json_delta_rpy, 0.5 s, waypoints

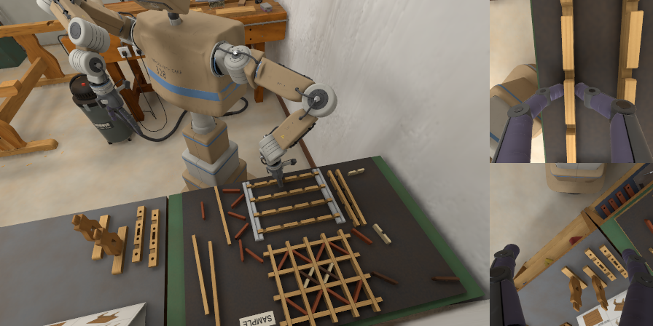R 346 -23 338, 0 0 -100, 0 100 0, 126, tips 0 -74 146, 0 74 147. L 85 502 39, -20 12 -97, 71 71 -6, 10, tips 0 11 145, 0 -15 146. Base. Camera 609 697 881, -50 -36 -79, -54 84 -4

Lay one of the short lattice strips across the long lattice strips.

{"right": {"position": {"x": -0.5, "y": -0.8, "z": 0.3}, "rotation": {"roll": 0.1, "pitch": -0.1, "yaw": 0.0}}, "left": {"position": {"x": 3.2, "y": -2.0, "z": 27.6}, "rotation": {"roll": 0.0, "pitch": -0.1, "yaw": 0.0}, "grip": 0.17, "thumb": {"thumb_x": 0.0, "thumb_y": 7.6, "thumb_z": 0.0}, "index": {"index_x": 0.0, "index_y": -4.9, "index_z": 0.0}}}
